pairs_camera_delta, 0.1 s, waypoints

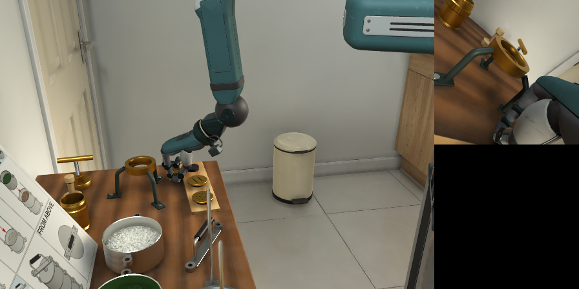R -108 83 1046, -13 86 48, -96 -23 15, 0, tips 15 39 124, 17 51 125, 6 44 68. Base. Camera 1371, -3 -91 -41

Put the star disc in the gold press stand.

position x=+0 y=-9 z=+1 rotation rx=-0.1 ry=-0.2 rz=-0.1 grip=+1 thumb thumb_x=+0 thumb_y=+2 thumb_z=-1 index index_x=+1 index_y=-2 index_z=-1 middle middle_x=+0 middle_y=+0 middle_z=+1 | base forward=+1 left=+0 turn_left=+0.0
